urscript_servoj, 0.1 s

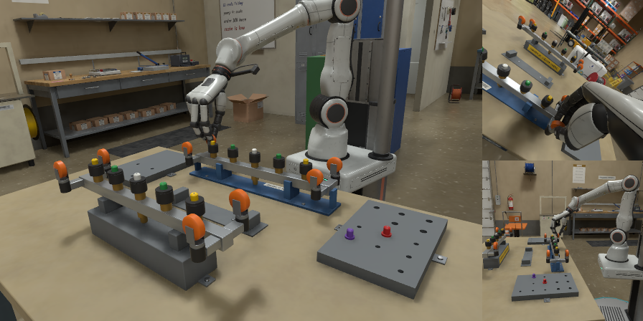R joints 26 -12 125 28 47 -77, 523 -106 118, 6 1 -100, 97 23 6, 9, tips 20 51 176, 34 80 177, 9 81 177, -15 61 79, -31 59 72. Torso joints 404. Base. Camera 1085 815 402, -56 -76 -33, -79 61 -5
servoj([0.4616, -0.2023, 2.1830, 0.4831, 0.8174, -1.3501])
rq_move(238)
set_thumb([0.020, 0.051, 0.176])
set_index([0.034, 0.080, 0.177])
set_middle([0.009, 0.081, 0.177])
set_ring([-0.015, 0.061, 0.079])
set_little([-0.031, 0.059, 0.072])
set_torso([0.404])
set_base([0.000, 0.000, 0.0000])

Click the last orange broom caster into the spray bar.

servoj([0.5097, -0.2385, 2.2653, 0.6718, 0.7843, -1.5337])
rq_move(255)
set_thumb([0.023, 0.081, 0.164])
set_index([0.030, 0.064, 0.171])
set_middle([0.008, 0.065, 0.170])
set_ring([-0.015, 0.062, 0.079])
set_little([-0.030, 0.059, 0.072])
set_base([0.000, 0.000, 0.0001])
